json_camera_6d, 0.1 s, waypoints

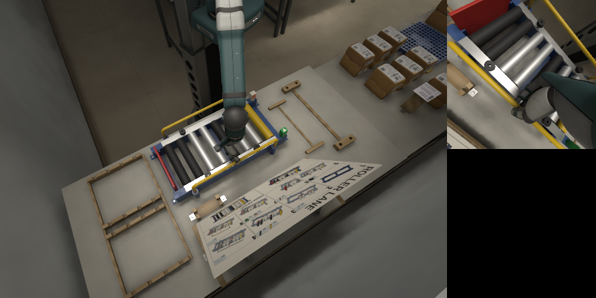R 46 45 839, 35 80 49, -42 -33 85, 7, tips 16 34 124, 21 56 126, 4 56 125. Base. Camera 902, -3 -44 -90
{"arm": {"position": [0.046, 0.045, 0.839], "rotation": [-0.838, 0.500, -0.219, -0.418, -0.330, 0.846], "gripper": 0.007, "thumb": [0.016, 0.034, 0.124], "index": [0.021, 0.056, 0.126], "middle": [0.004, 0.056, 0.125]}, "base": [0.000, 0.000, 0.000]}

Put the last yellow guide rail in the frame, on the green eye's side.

{"arm": {"position": [0.046, 0.046, 0.843], "rotation": [-0.843, 0.493, -0.216, -0.412, -0.333, 0.848], "gripper": 0.000, "thumb": [0.016, 0.043, 0.120], "index": [0.021, 0.048, 0.122], "middle": [0.004, 0.052, 0.123]}, "base": [0.000, 0.000, 0.001]}
